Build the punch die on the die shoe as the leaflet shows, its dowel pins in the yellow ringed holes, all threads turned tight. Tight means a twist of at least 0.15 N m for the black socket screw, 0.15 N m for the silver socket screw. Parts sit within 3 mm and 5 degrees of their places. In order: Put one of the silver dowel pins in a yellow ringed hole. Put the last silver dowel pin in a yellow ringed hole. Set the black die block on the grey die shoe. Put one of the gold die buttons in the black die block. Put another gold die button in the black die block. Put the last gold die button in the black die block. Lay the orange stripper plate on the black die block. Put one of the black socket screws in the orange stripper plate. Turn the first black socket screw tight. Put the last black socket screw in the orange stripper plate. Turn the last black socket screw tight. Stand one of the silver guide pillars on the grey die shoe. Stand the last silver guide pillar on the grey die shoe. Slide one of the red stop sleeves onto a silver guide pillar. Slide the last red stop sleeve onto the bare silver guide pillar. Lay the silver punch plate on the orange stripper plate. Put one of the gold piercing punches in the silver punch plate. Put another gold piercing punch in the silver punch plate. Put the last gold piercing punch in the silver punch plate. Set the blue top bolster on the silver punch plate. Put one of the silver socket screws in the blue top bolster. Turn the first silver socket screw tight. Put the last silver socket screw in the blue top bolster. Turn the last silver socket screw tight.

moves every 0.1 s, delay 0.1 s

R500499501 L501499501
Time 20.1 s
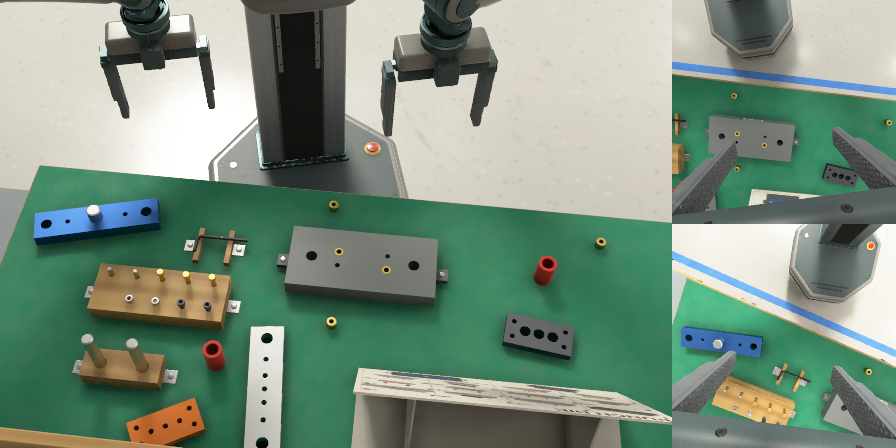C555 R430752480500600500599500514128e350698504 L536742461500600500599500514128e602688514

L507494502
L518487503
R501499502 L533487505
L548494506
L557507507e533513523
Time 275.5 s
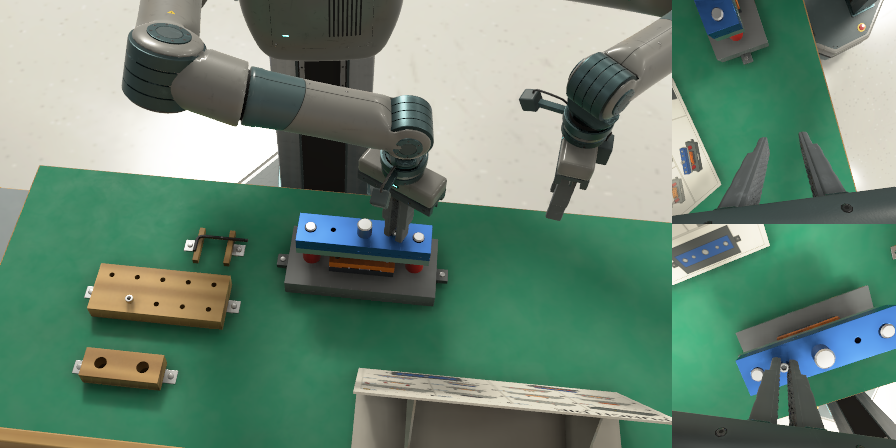C555 R524782437500600501436500577011e442692449 L586765439500600500529500596041e645709499

R499498501499461500510
R499498501499438500508
R499498501500430500500
R498500501500428501500
R499500501500429500500
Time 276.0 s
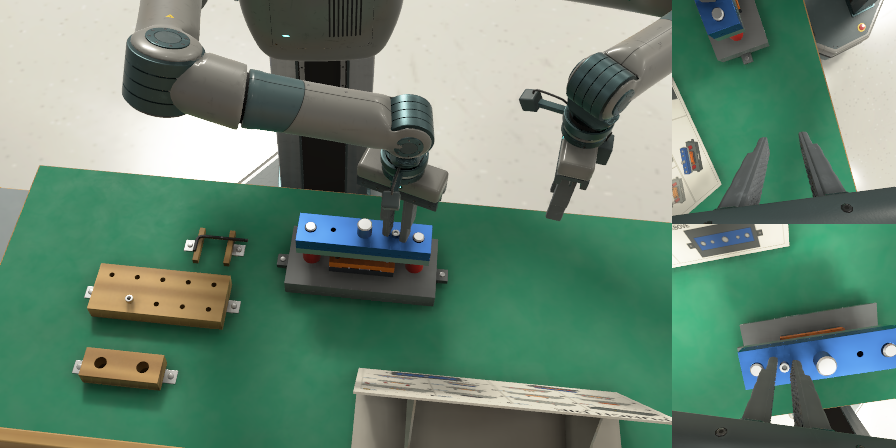C555 R524782437500600500401500511019e440698446 L586765439500600500529500596041e645709499

R499499501500429500500
R499499501500429500500e499514496
R499499501500428500500
R499500501500428500500
R499499501500429499500
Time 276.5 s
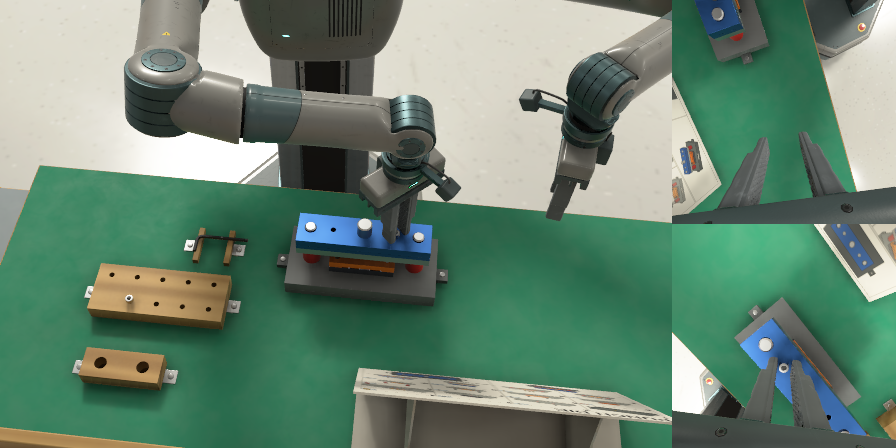C555 R524782437499600500432500426019e439705444 L586765439500600500529500596041e645709499

R499500501500429500500
R499499501500429500500
R499499502500428500500
R499499501500429500500
R499499501500429500500
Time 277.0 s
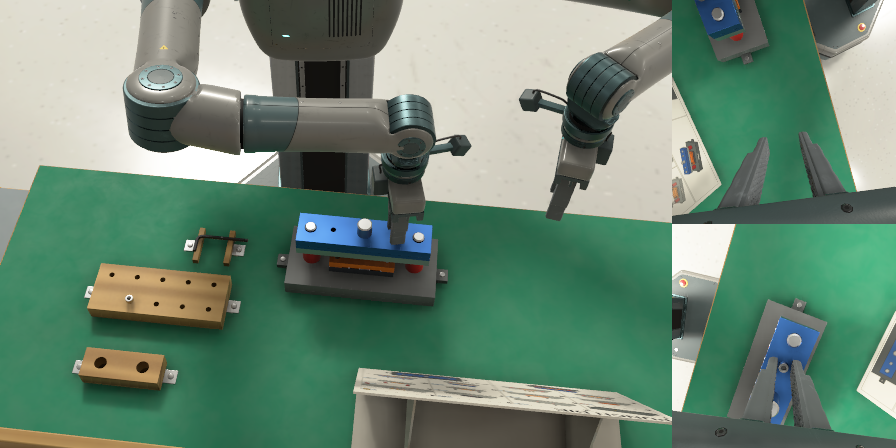C555 R524782437500600500540500408019e439711443 L586765439500600500529500596041e645709499

R499499501500429500500
R499499501500428500500e501510498
R499499501500428500500
R499500502500429500500
R499500501500429500500
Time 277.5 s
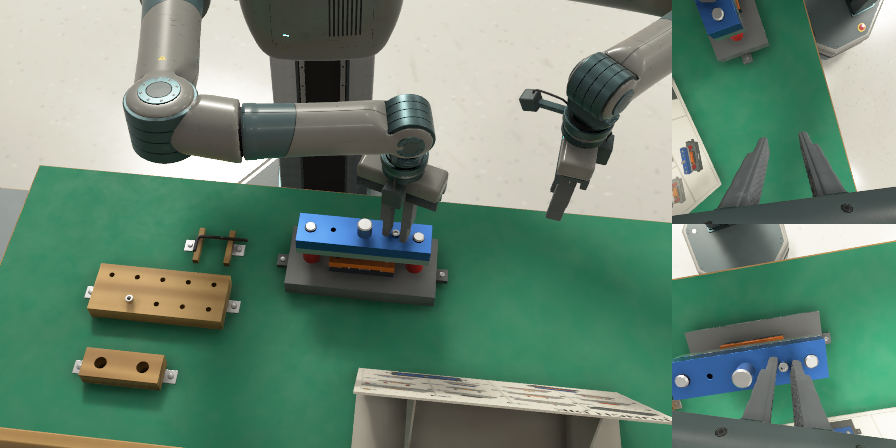C555 R524782437500600500599500488019e438715442 L586765439500600500529500596041e645709499

R499499501500429500500
R499499501500428500500
R499499501500428500500
R499499501500429500500
R499499501500441500500
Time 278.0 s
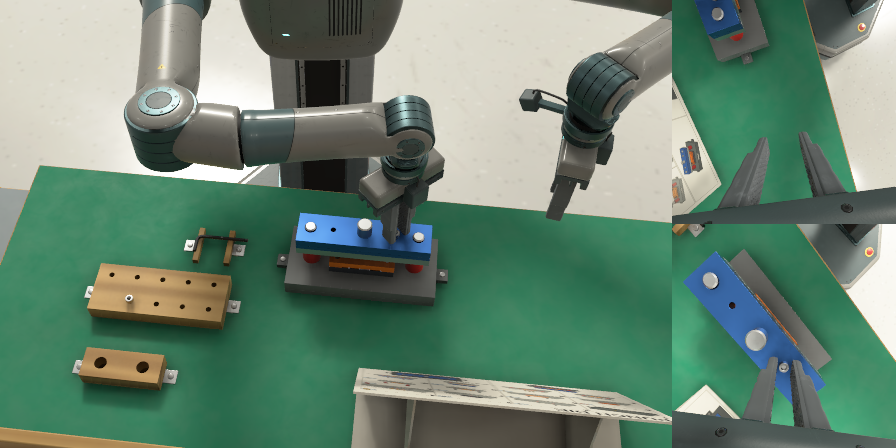C555 R524782437500600500568499573019e439719442 L586765439500600500529500596041e645709499

R499499501499463500500
R499499501499496500482
R499499501500530500500e501494501
R498499501500555500500
R498499501500567500500
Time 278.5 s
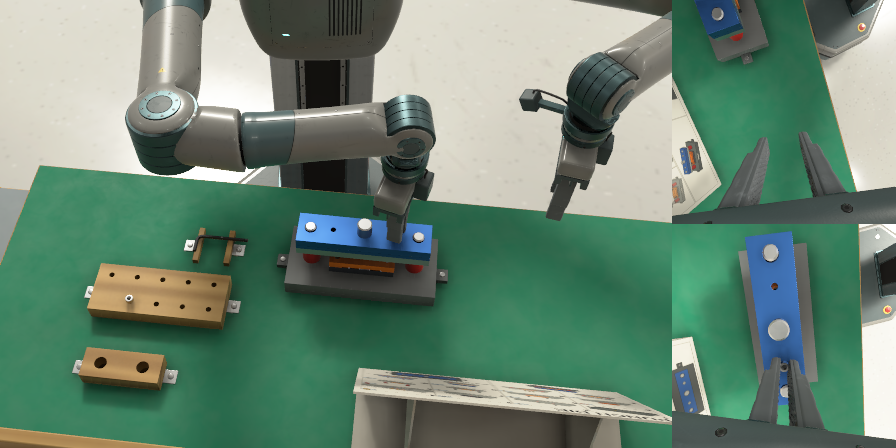C555 R524782437500600500551500586011e439718442 L586765439500600500529500596041e645709499

R499499501500571500500
R499499502500572500500
R499499502500572500500
R499499502500571500500
R499499502500571500500
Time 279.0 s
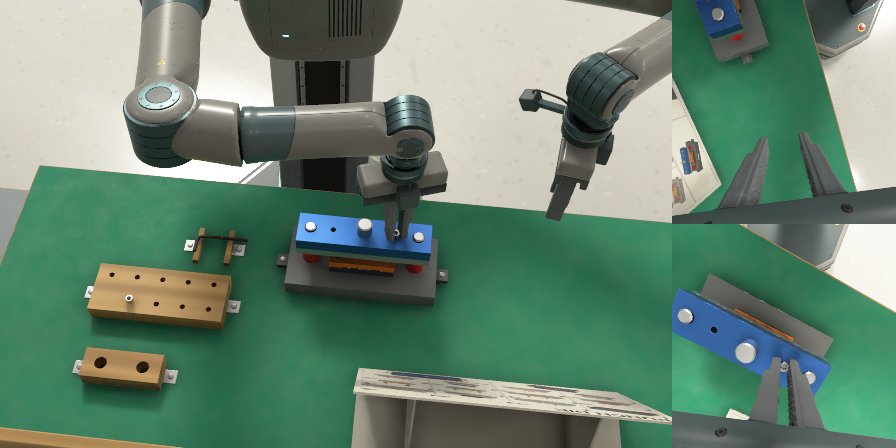C555 R523782437500600500600500500011e438715442 L586765439500600500529500596041e645709499

R499499502500571500500
R499499502500571500500
R500499502500571500500e502489502
R500499501500572500500
R500499501500572500500
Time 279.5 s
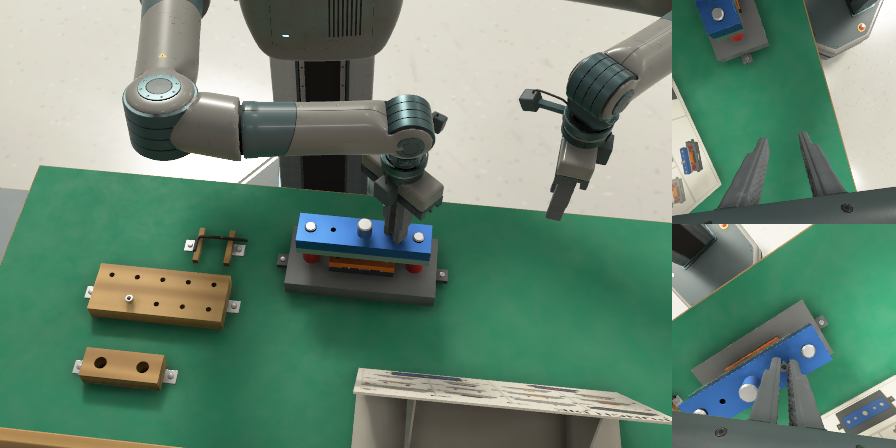C555 R523782437500600500551500414011e439711443 L586764439500600500529500596041e645709499

R500499501500572500500
R500499501499571499500
R500499501499571499500
R500499501499571500500e502486504
R500499501500571500500
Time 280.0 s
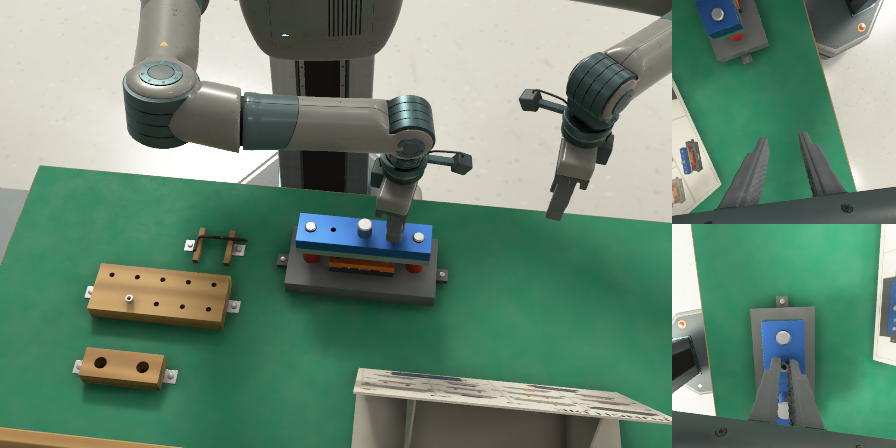C555 R523782437500600500442500419011e439706444 L586765439500600500529500596041e645709499

R500499500500572500500
R500499500499572500500
R500499500499572500500
R499499500499571500500
R499499500499571500500
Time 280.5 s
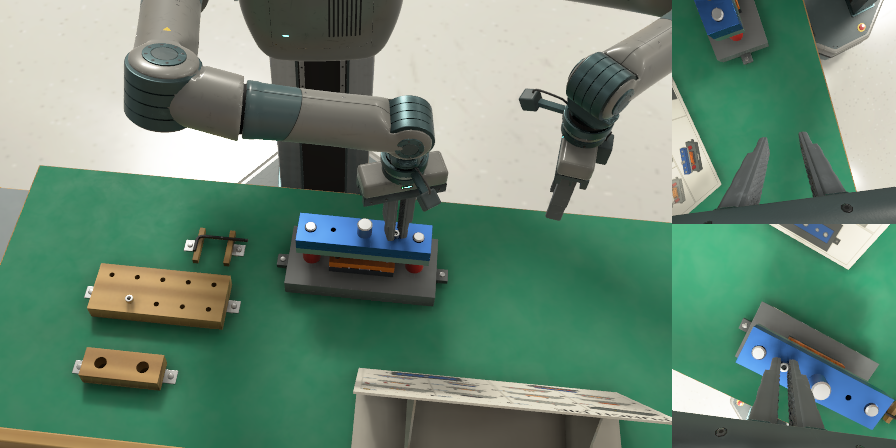C555 R523782437500600501400500499011e440699446 L586764439500600500529500596041e645709499

R499499500500564500500
R499499502500479500500
hold
hold
R499499501
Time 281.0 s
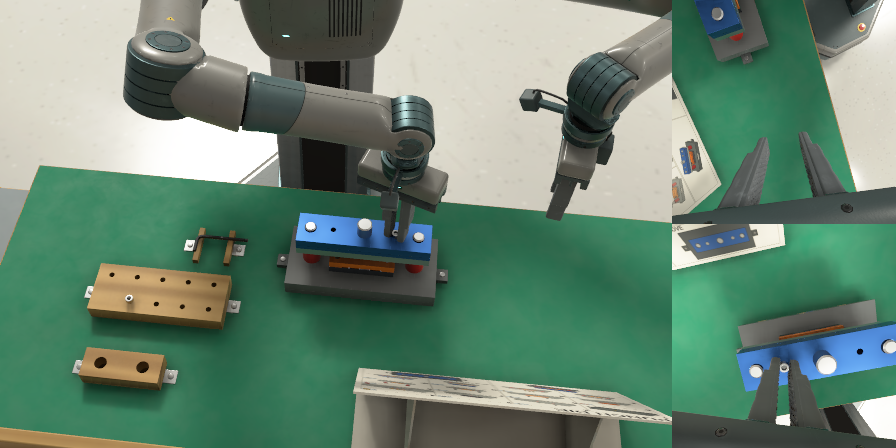C555 R524782437499600500403499524011e440699446 L586765439500600500529500596041e645709499

hold
R499499501500499500511
hold
hold
hold
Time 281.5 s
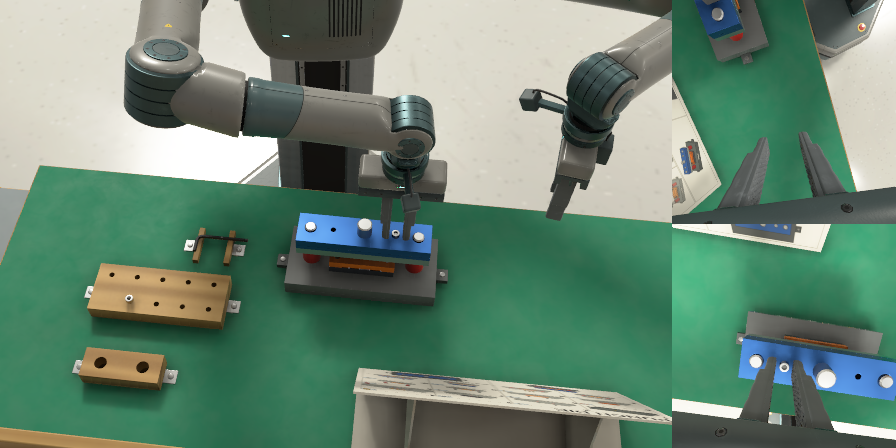C555 R524782437500600501401500511022e440700446 L586765439500600500529500596041e645709499

R499493501
R499482501500500499500
R498469501500499499500
R497460501500498499500
R488459499500494500500
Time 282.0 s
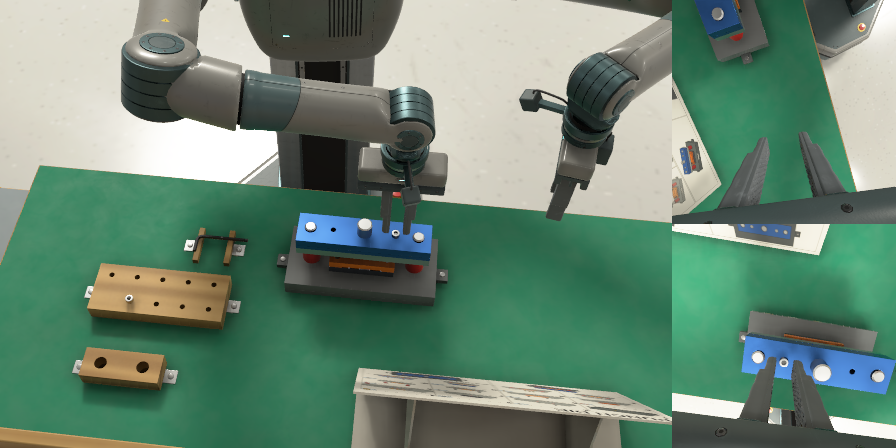C555 R523772437500600500400500510022e439696447 L586765439500600500529500596041e645709499

R472465497500487500500
R457475494500481500504
R447484492500477500500
R443491492500476500500
R442496492500476500500e448506504
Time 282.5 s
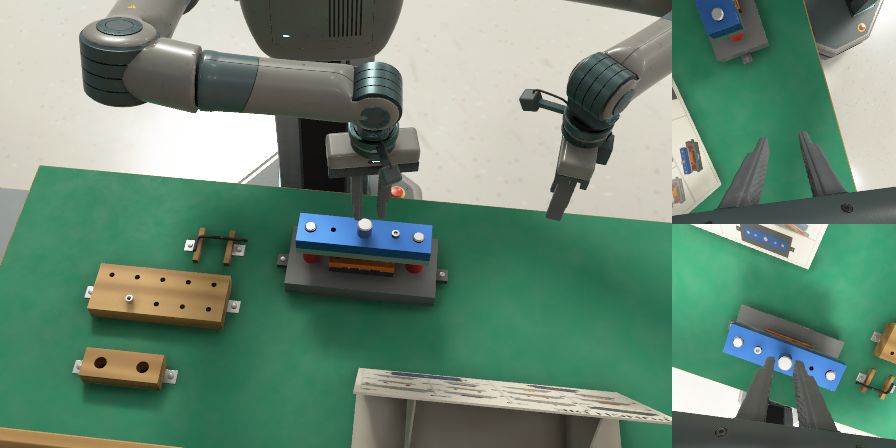C555 R507764434501600500401501484026e423693449 L586764439500600500529500596041e645709499

R442499492500476500500
R442501492500476500500
R442503492500477501500
R442504492500477501500
R442505492500477501500
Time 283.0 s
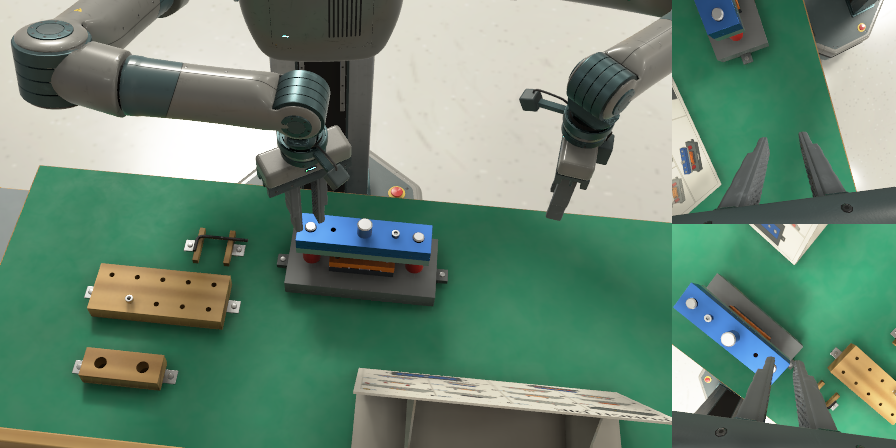C555 R483764430501600500413501451026e400697452 L586765439500600500529500596041e645709499

R442506492500476500500
R442508492500476500500
R442509492500476500500e455517517
R442510493500476501500e458516518
R443511492500476501500e461515519
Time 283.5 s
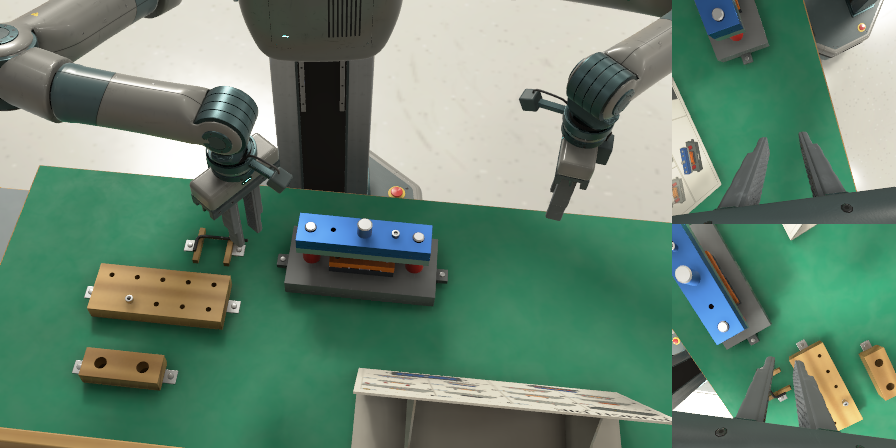C555 R456768426501600500438501422026e380704459 L586764439500600500529500596041e645709499

R443512492500476501500
R444514492500477500500
R444516493500477500500
R445517492500477500500
R446520493500476500500
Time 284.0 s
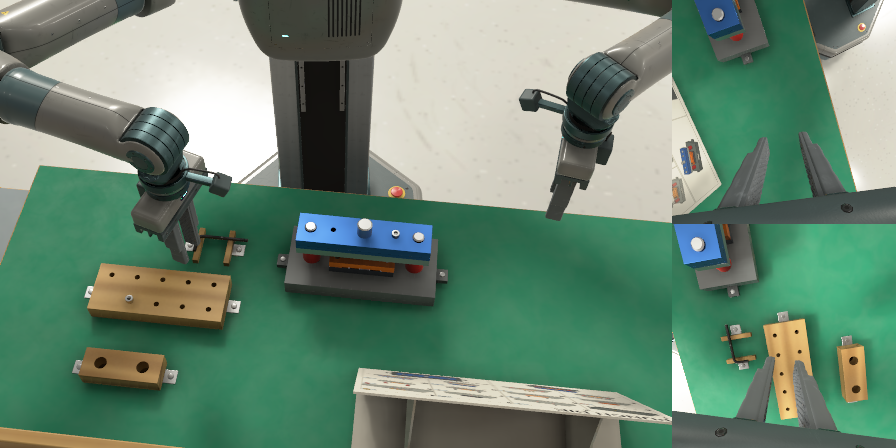C555 R435774423501600501464501407026e363712469 L586765439500600500529500596041e645709499

R447522493500476501500
R450527493500476501500e475518521
R453532493500476501500e479516519
R462534495500478500500e484516515
R473533497500481500500e489517510
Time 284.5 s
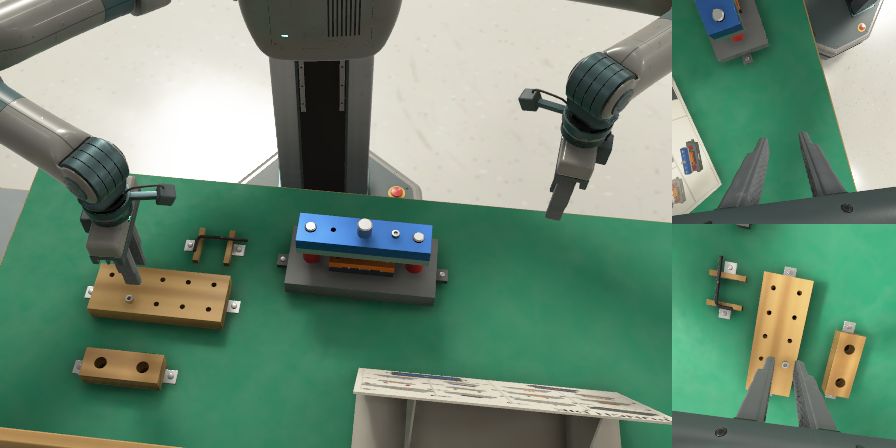C555 R415786420500600501499501400026e353720478 L586765439500600500529500596041e645709499

R485525499499487500500
R494515500
hold
hold
hold
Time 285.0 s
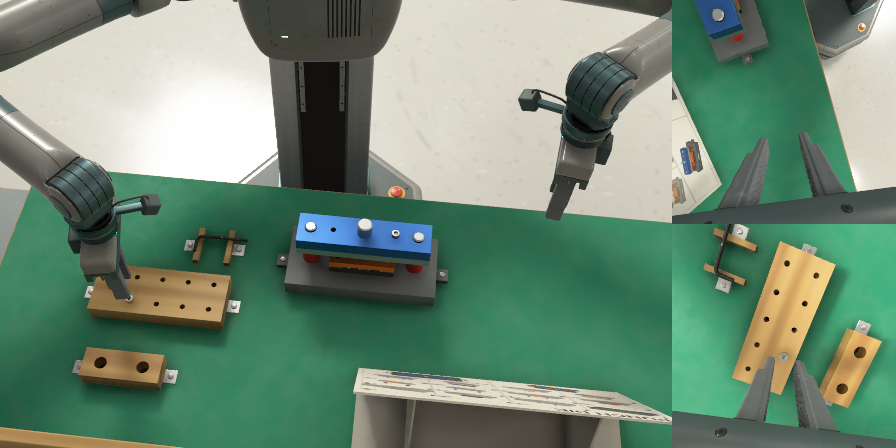C555 R411793419500600500510500401026e351723480 L586764439500600500529500596041e645710499

R500515501500503500500
R500530501500505500500
R500535501500505500500
R500527501
R500515501
hold
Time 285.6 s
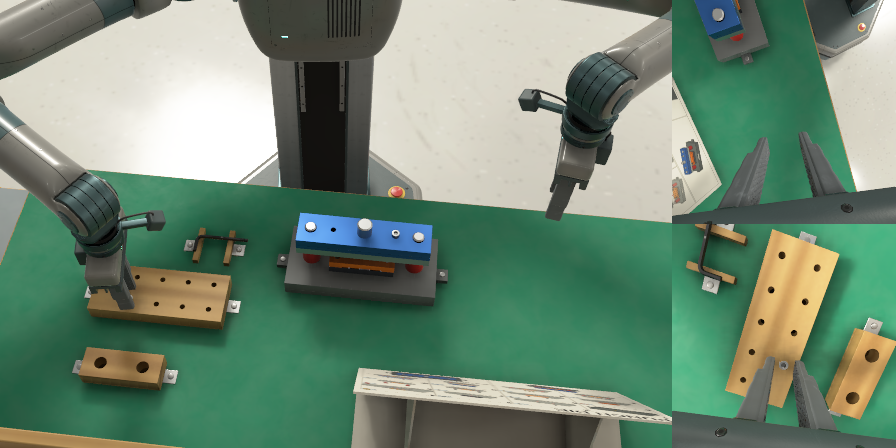C555 R411804419500600501505501400026e351728479 L586764439500600500529500596041e645710499

hold
R500500501500500500474
hold
hold
hold
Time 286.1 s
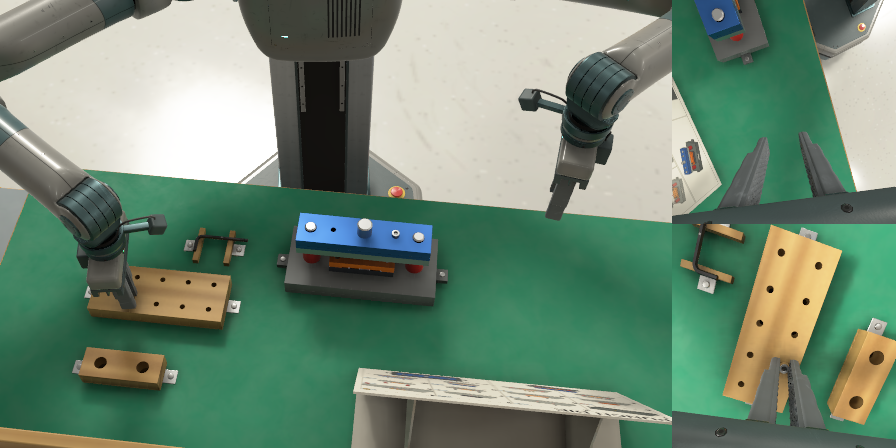C555 R411805419500600500505500400012e351729479 L586764439500600500529500596041e645710499

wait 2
R500488501
R500476501499500500500
R500463501
R501456502500499500500
R507451503500493500500e505476497
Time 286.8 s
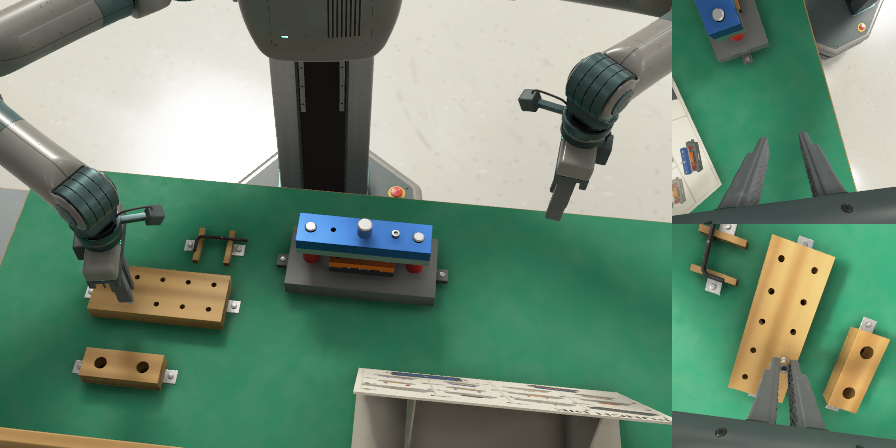C555 R411795420500600499505499400012e350725480 L586764439500600500529500596041e645710499

R515450505500486500500e510475492
R527454507500480500500
R537459510501478500500
R545466512501477500500
R550472513500477500500
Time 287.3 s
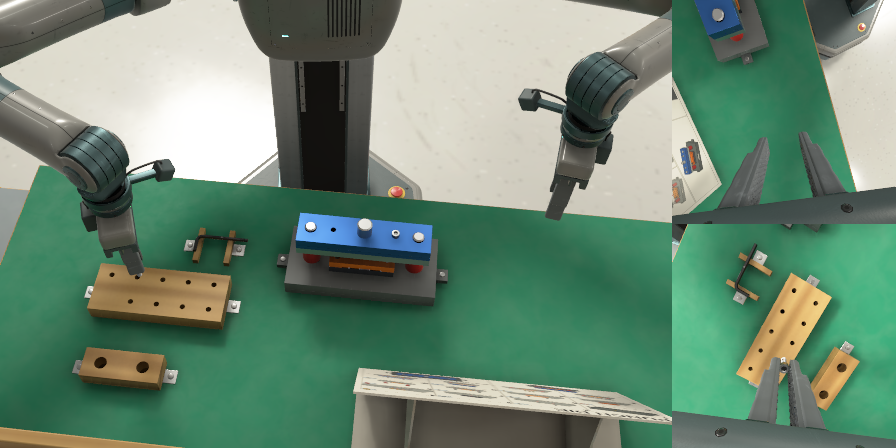C555 R423777422500600500531500405012e356715475 L586764439500600500529500596041e645709499

R552477514500477500500
R553480515500476500500
R554482515500476500500e535486474
R555484515500476500500e536486475
R556487515500477500500
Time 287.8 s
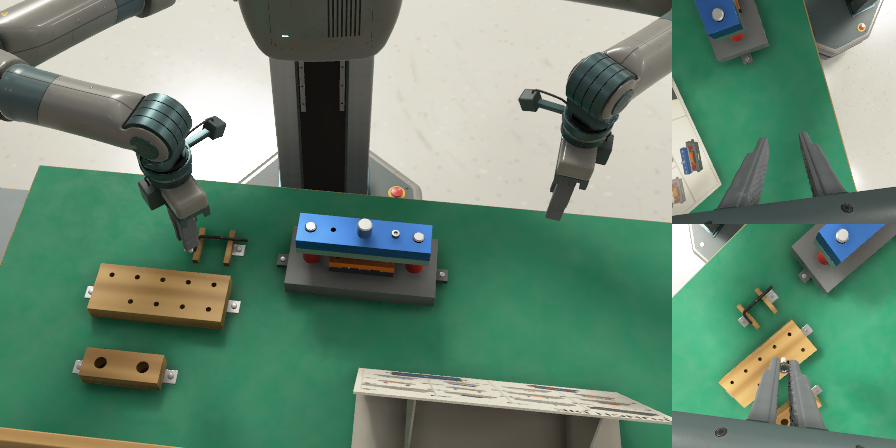C555 R445768427500600500562500421012e369709465 L586764439500600500529500596041e645709499

R556489515500477500500
R556491515500477499500
R555492515501477499500
R555494516501477499500e545494479
R556496515500477499500
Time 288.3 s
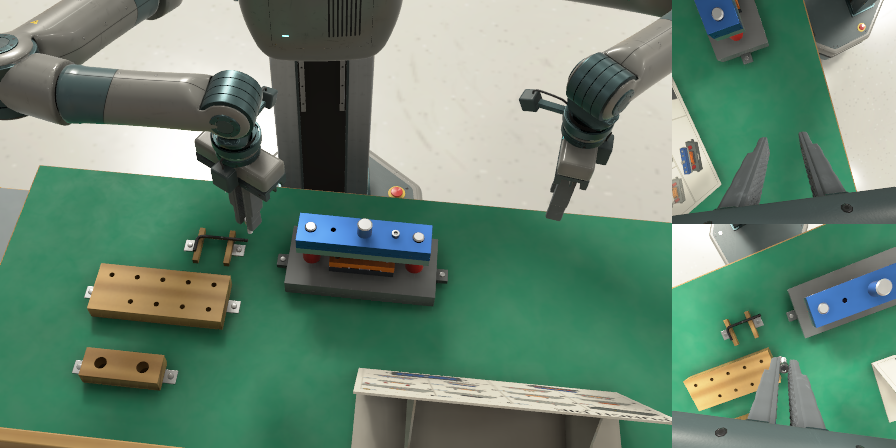C555 R469765433500600500584500446012e387706454 L586765439500600500529500596041e645709499

R556499515500476499500
R556503515500476500500
R553509514500477500500
R548516513500478499500
R534521510499483499500
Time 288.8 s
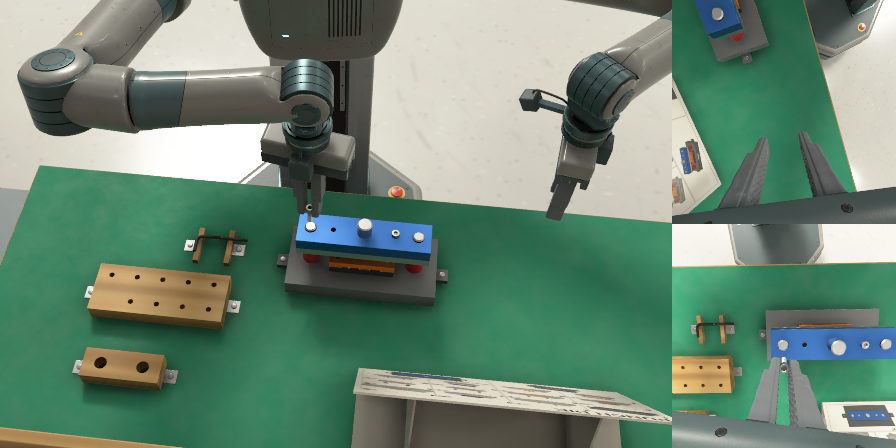C555 R493767439499600500598501478012e409707447 L586765439500600500529500596041e645709499

R519523507500489499500
R507517504
hold
hold
hold
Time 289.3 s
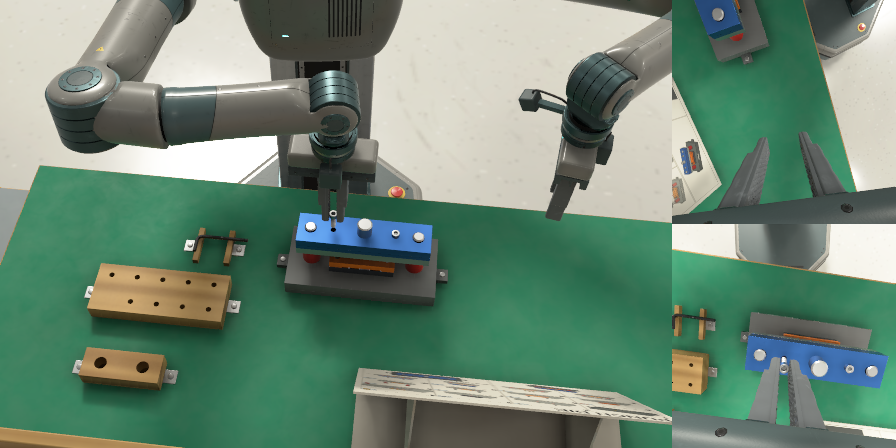C555 R498773440500600500599500488012e413711445 L586764439500600500529500596041e645709499

hold
R499501500
R499503500
R499505500
R499506500
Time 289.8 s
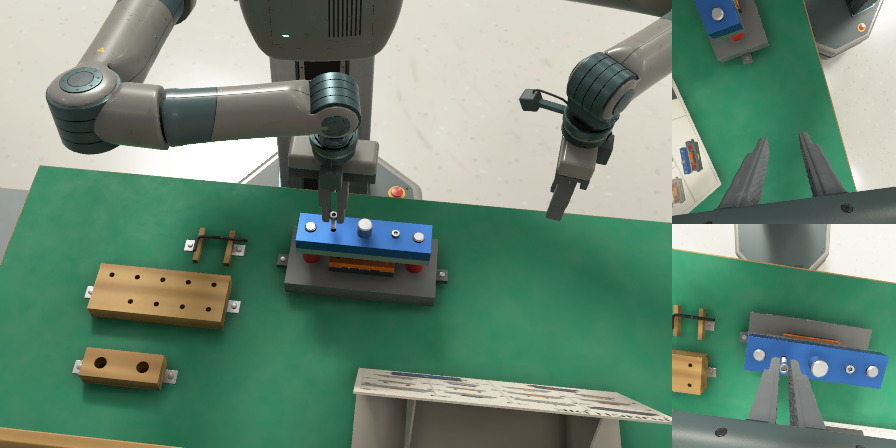C555 R498774440500600500599500487012e413712445 L586765439500600500529500596041e645709499

R499506501
R499506501
R499506501e499501500
R499506501e499501500
R499506501e500504499
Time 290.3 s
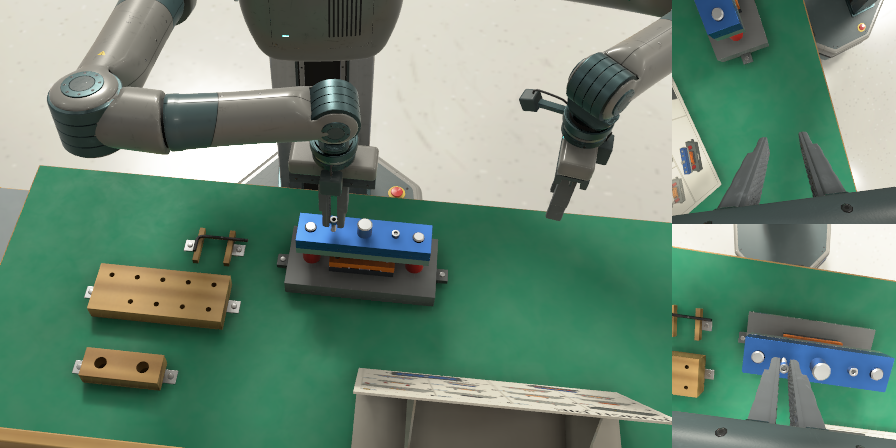C555 R498777440500600500599500487012e413713444 L586765439500600500529500596041e645709499

R499506502e500505499
R499507501
R499507501
R499507501
R499506501
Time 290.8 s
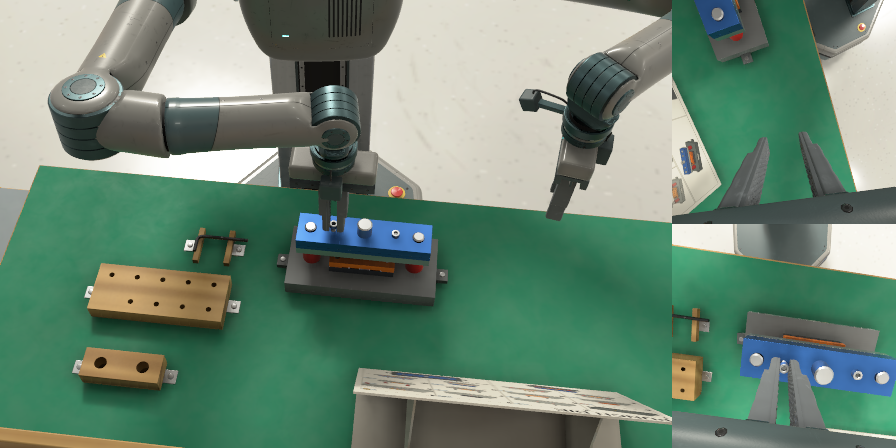C555 R498781440500600500599500487012e413714444 L586765439500600500529500596041e645709499

R499504502
R499499501
hold
hold
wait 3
R500498501499522500500
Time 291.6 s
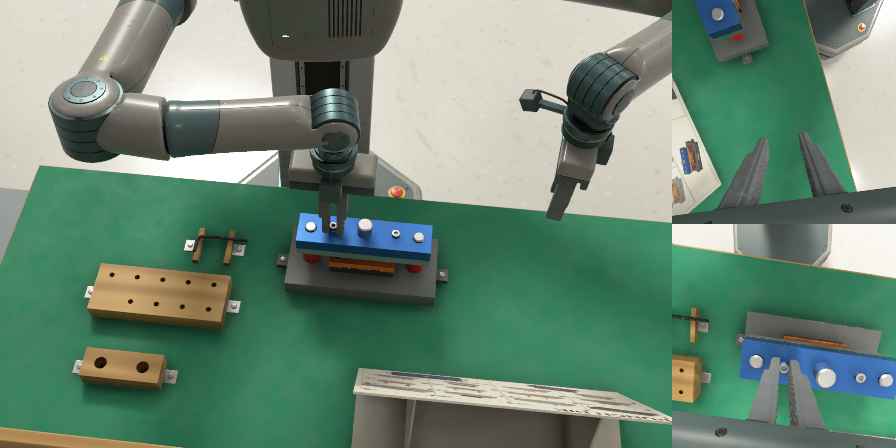C555 R498781440500600500599500487012e413715444 L586765439500600500529500596041e645709499

R500499502499545500500
R500500502500562500500
R500500502500567499500
R500500501500568499500e501489502
R500499501500569499500
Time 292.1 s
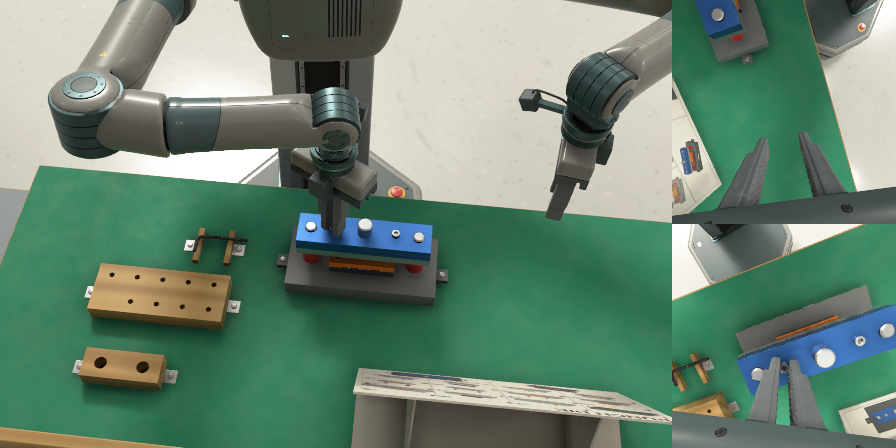C555 R498781440500600500568500427012e413712445 L586765439500600500529500596041e645709499

R500499501499569500500
R500499501499569500500
R500499501499569500500
R500499501499569499500
R500499501499570499500e501487503
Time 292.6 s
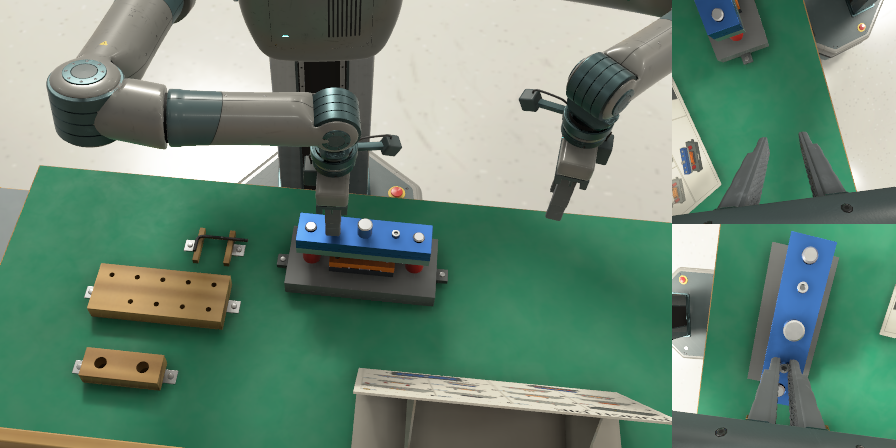C555 R498782440499600500474500403012e414707446 L586765439500600500529500596041e645709499

R500499501499569499500
R500499501500569500500
R500499501500569500500
R500499500500569500500
R500499500499569500500e504484504
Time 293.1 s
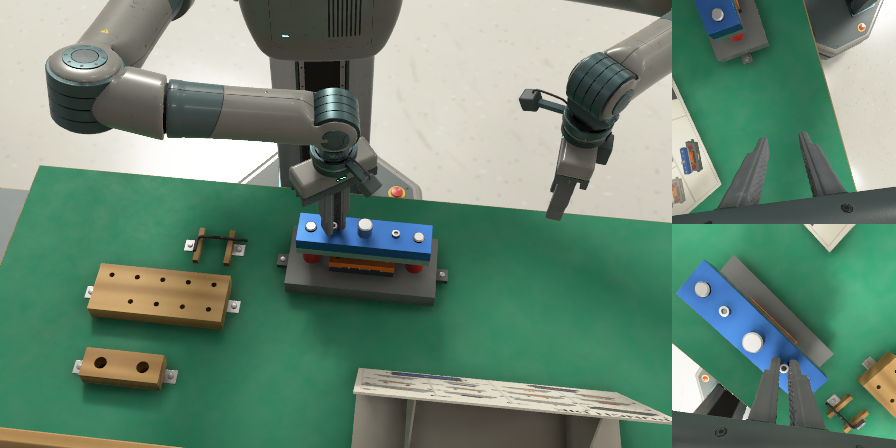C555 R498782440500600501404500471012e414701447 L586765439500600500529500596041e645709499

R500499500499569500500
R500499500499569500500
R500499500500569500500
R500499500500562500500
R500498501500526500500
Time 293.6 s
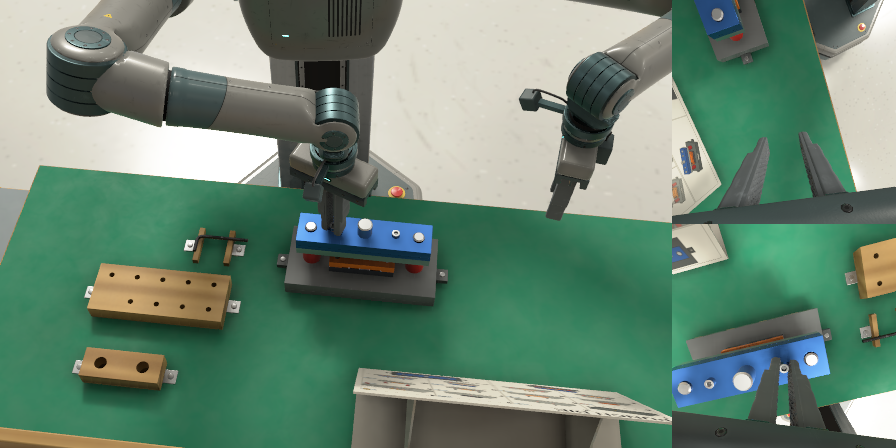C555 R498782440500600501424500565012e416695449 L586765439500600500529500596041e645709499

R500498501500484500510e501502499
R500497501500452500507
R499497501500438500500
R498498501500435500500
R498498501500435500500
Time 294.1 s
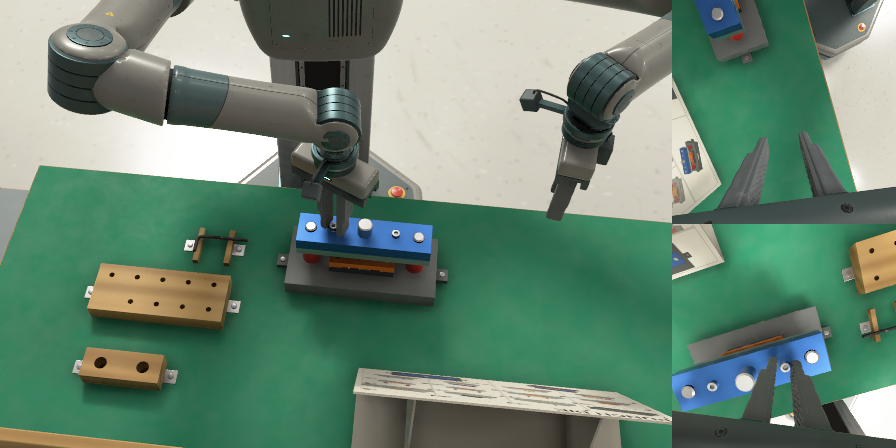C555 R498781440500600501404499527019e415697448 L586765439500600500529500596041e645709499

R499499501500435499500
R499499501500435499500
R499499501500435499500e498513497
R499499501499435500500
R499499501499434500500
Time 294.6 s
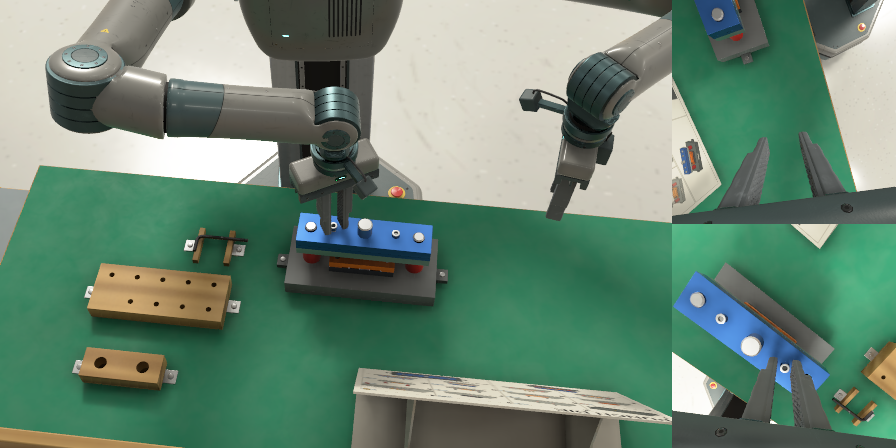C555 R498781440500600500422500437019e414703446 L586765439500600500529500596041e645709499

R499500501500438500500
R499499501500456500500
R498500501500480500481
R499499501500513500500
R499499501500540500500
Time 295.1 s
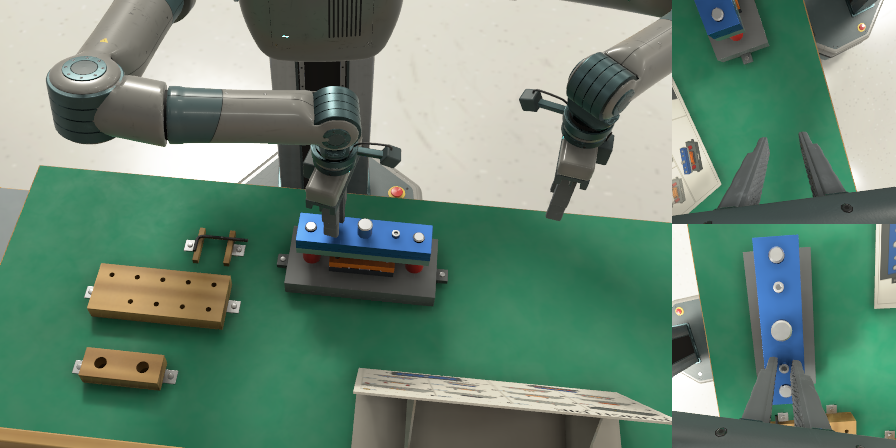C555 R498781440500600500467500406012e413707446 L586765439500600500529500596041e645709499

R499499501500557500500e502489502
R499499501500564500500
R499499501500565500500
R499499501500565500500
R500499502500565500500
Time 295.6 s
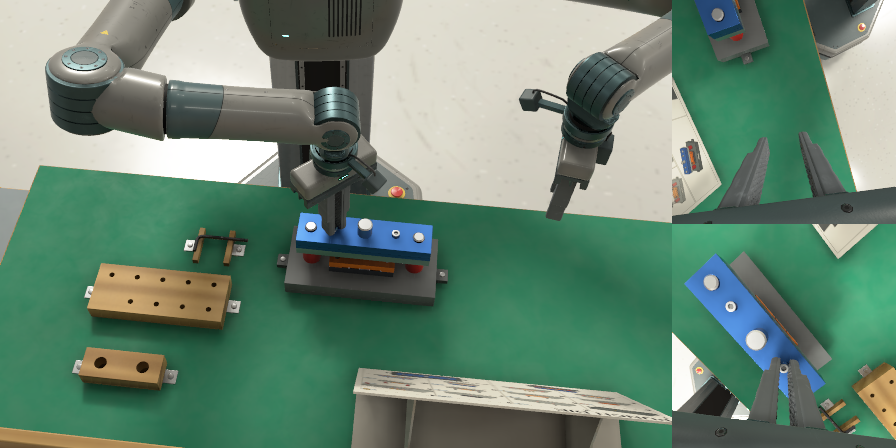C555 R498781440500600500408500460012e414702447 L586765439500600500529500596041e645709499

R500499502500565500500e504485504
R500499502500565500500
R500499502500565500500
R500499502500565500500
R500499502500558500500
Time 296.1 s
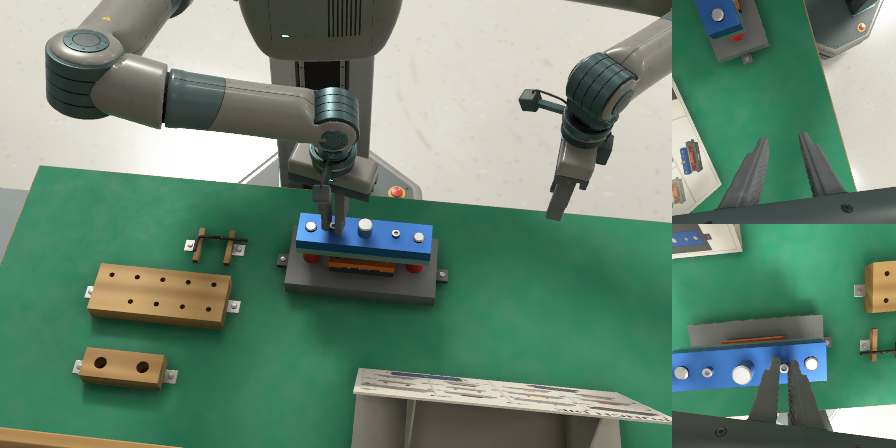C555 R498781440500600501414500552012e415695449 L586765439500600500529500596041e645709499

R500499501499522500500
R500499501499480500510
R500499501500449500508
R499499501500436500500e498516495
R499499500500432500500
